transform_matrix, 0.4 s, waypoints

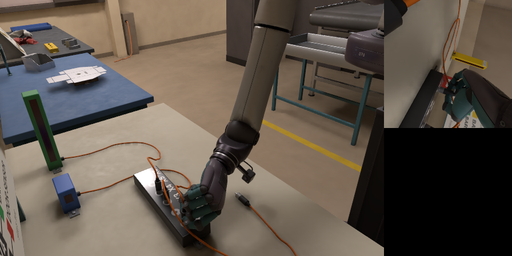R 716 49 55, 88 -19 -43, 20 98 -2, 1, tips 16 35 105, 19 58 108, 7 45 63, -10 43 56, -22 42 51. Base. Camera 849 473 501, -33 -81 -48, -91 41 -6
matrix: -0.428 0.197 0.882 0.716 0.071 0.980 -0.185 0.049 -0.901 -0.017 -0.434 0.055; gripper: 0.001; thumb: 0.016 0.035 0.105; index: 0.019 0.058 0.108; middle: 0.007 0.045 0.063; ring: -0.010 0.043 0.056; little: -0.022 0.042 0.051
base: 0.000 0.000 0.000

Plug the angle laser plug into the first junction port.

matrix: -0.428 0.198 0.882 0.713 0.070 0.980 -0.186 0.049 -0.901 -0.018 -0.434 0.057; gripper: 0.013; thumb: 0.018 0.026 0.108; index: 0.017 0.068 0.108; middle: 0.007 0.043 0.072; ring: -0.010 0.041 0.062; little: -0.022 0.040 0.056
